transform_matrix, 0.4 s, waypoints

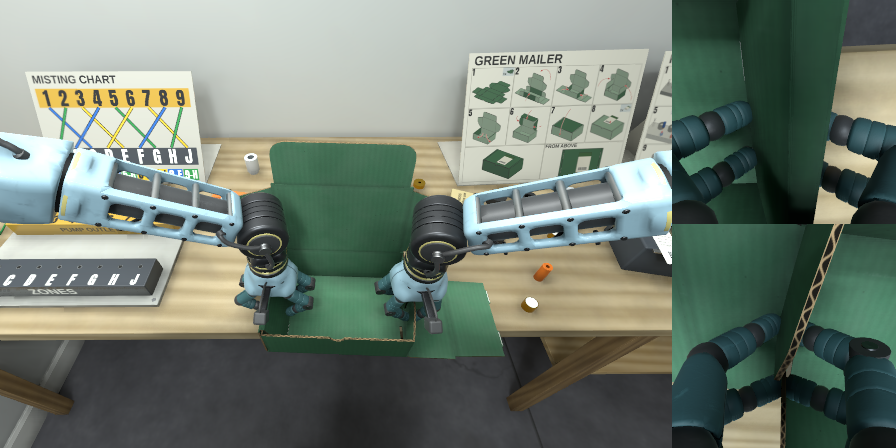R 407 -126 30, 5 1 -100, -7 100 0, 0, tips 20 -9 132, 19 7 127, -19 7 109, -19 -7 109. L 420 108 12, 0 4 -100, 4 100 4, 24, tips 19 14 107, 19 -27 114, -19 -26 114, -19 14 107. Base. Head 0 48. Camera 132 0 560, 66 0 -75, 0 -100 0
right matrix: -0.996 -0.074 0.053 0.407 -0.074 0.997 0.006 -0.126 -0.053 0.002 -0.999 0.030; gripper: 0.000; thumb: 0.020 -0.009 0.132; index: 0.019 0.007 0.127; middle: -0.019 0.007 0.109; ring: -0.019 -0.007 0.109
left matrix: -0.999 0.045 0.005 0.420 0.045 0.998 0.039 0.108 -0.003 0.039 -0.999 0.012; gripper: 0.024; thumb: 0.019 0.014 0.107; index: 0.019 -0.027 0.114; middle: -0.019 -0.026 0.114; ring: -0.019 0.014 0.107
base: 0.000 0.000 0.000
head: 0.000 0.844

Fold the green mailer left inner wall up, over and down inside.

right matrix: -0.996 -0.074 0.052 0.407 -0.074 0.997 0.006 -0.126 -0.052 0.002 -0.999 0.031; thumb: 0.018 -0.008 0.131; index: 0.019 0.002 0.125; middle: -0.019 0.001 0.106; ring: -0.019 0.000 0.105
left matrix: -0.999 0.045 0.005 0.420 0.046 0.998 0.040 0.107 -0.003 0.040 -0.999 0.013; gripper: 0.008; thumb: 0.019 0.010 0.105; index: 0.019 -0.017 0.111; middle: -0.019 -0.017 0.111; ring: -0.019 0.006 0.102
head: 0.001 0.842
